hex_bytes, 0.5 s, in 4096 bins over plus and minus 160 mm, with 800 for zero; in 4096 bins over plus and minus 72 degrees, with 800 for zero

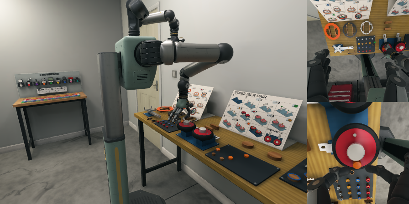R 189 392 1057, -1 100 -2, -86 -1 -51, 31, tips 0 -25 129, 23 102 130, 0 23 131, -23 102 130. L 166 -33 1354, 0 100 0, 36 0 -93, 126, tips 0 76 145, 23 -74 147, 0 -74 147, -23 -74 147. Base. Camera 495, -1 24 97, 100 3 0

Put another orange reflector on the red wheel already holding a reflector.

C717C8753800800800C1A8008008008008008008008008008008008008018077FF800800800000800800800800800800800800800800800800800800800
